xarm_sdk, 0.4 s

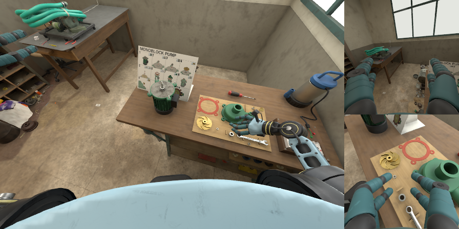R 383 -372 122, 55 43 -71, 62 -79 0, 38, tips 19 -27 131, 19 27 131, -19 27 131, -19 -27 131. L 476 425 528, 100 4 -7, 3 -99 -14, 112, tips 19 66 131, 19 -66 131, -19 -66 131, -19 66 131. Base. Camera 120 -5 674, 53 -4 -84, -8 -100 0
right.set_servo_cartesian([382.8, -372.3, 121.8, -179.7, -44.4, 37.8])
right.set_gripper_position(288)
right.move_thumb(18.6, -26.9, 130.9)
right.move_index(18.6, 27.1, 131.1)
right.move_middle(-18.6, 27.2, 130.9)
right.move_ring(-18.6, -27.0, 131.0)
left.set_servo_cartesian([476.4, 424.8, 528.0, -117.1, -81.0, -60.9])
left.set_gripper_position(850)
left.move_thumb(18.6, 66.1, 131.0)
left.move_index(18.6, -66.1, 131.0)
left.move_middle(-18.6, -66.1, 131.0)
left.move_ring(-18.6, 66.1, 131.0)
base.move(0.0, 0.0, 0.0)

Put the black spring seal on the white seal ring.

right.set_servo_cartesian([373.8, -384.2, 71.6, -180.2, -44.1, 38.6])
right.set_gripper_position(291)
right.move_index(18.6, 27.5, 130.9)
right.move_middle(-18.6, 27.3, 130.8)
right.move_ring(-18.6, -27.0, 130.9)
left.set_servo_cartesian([476.7, 425.0, 527.8, -117.1, -81.0, -60.8])
left.move_index(18.6, -66.2, 131.0)
left.move_middle(-18.6, -66.2, 131.0)
base.move(0.0, -0.1, 0.0)
